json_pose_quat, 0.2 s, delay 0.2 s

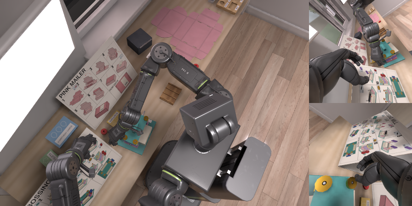R 381 111 113, 0 0 -100, 36 93 0, 17, tips 12 28 102, 20 57 105, 5 58 105, -8 35 49, -19 34 45. L 401 222 323, 0 0 -100, -38 92 0, 40, tips 12 -13 104, 20 -66 105, 6 -66 105, -8 -34 55, -18 -33 50. Base. Camera 123 236 1178, 19 -34 -92, -85 -53 2
{"right": {"position": [0.381, 0.111, 0.113], "rotation": [0.001, 0.182, 0.983, -0.001], "gripper": 0.017, "thumb": [0.012, 0.028, 0.102], "index": [0.020, 0.057, 0.105], "middle": [0.005, 0.058, 0.105], "ring": [-0.008, 0.035, 0.049], "little": [-0.019, 0.034, 0.045]}, "left": {"position": [0.401, 0.222, 0.323], "rotation": [0.000, -0.194, 0.981, -0.002], "gripper": 0.040, "thumb": [0.012, -0.013, 0.104], "index": [0.020, -0.066, 0.105], "middle": [0.006, -0.066, 0.105], "ring": [-0.008, -0.034, 0.055], "little": [-0.018, -0.033, 0.050]}, "base": [0.000, 0.000, 0.000]}

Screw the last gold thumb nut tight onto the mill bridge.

{"right": {"position": [0.383, 0.099, 0.112], "gripper": 0.033, "thumb": [0.011, 0.012, 0.104]}, "left": {"thumb": [0.013, -0.012, 0.104]}}
